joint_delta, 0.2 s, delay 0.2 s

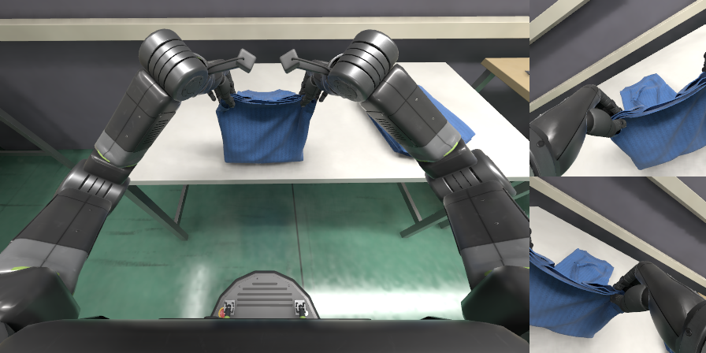R joints 69 31 -49 115 33 -94 63, 543 -101 231, 26 16 -95, 97 -6 25, 0, tips 16 41 124, 23 53 126, 3 49 126, -12 46 122, -27 49 109. L joints 63 24 -41 114 28 -97 55, 546 87 231, 26 -17 -95, -97 -4 -25, 0, tips 16 -38 125, 22 -52 126, 3 -51 127, -12 -47 122, -28 -49 109. Torso joints 258. Base. Head 0 52. Camera 102 0 535, 56 0 -83, 0 -100 0

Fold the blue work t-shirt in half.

R501500500505500496502500t506541475i495472486m502486492r500501500l500500500 L500501501506501496502500t506455474i496527487m502515491r500500500l500500500 B595495495 E500500
